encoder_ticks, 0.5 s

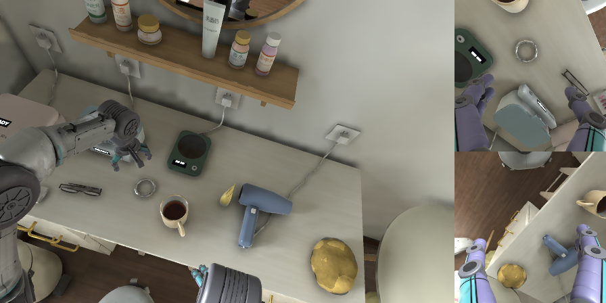R joints 147 -7 47 62 -19 -90 -46, 325 14 1061, 0 0 -100, 0 100 0, 83, tips 0 -50 96, 8 49 97, -8 49 97. L joints 159 16 -28 92 -4 -62 -27, 302 369 968, 1 -1 -100, -100 -6 0, 69, tips 0 40 96, 8 -40 97, -8 -40 97. Torso joints 236. Camera 277 43 1553, 38 36 -85, 85 -49 17
3725,1964,2582,2748,1836,1020,1528,83,0,-50,96,8,49,97,-8,49,97,3856,2235,1728,3091,2007,1343,1742,69,0,40,96,8,-40,97,-8,-40,97,236

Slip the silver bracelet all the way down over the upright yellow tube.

3725,1964,2582,2748,1836,1020,1528,83,0,-50,96,8,49,97,-8,49,97,3791,2362,1824,3125,1852,1463,1427,72,0,42,96,8,-41,96,-8,-41,96,236
